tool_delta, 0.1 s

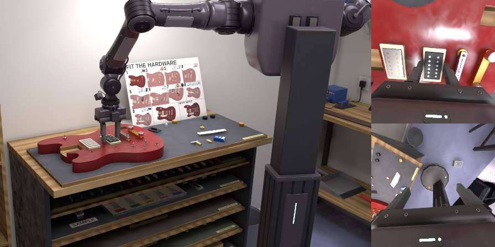R 508 275 1914, -1 100 0, 94 0 -33, 110. L -258 643 1667, 0 100 0, 81 0 59, 47. Base. Camera 714, 2 32 95, 100 -5 0

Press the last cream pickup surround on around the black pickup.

R500500500 L501501499500500500515 B500500500
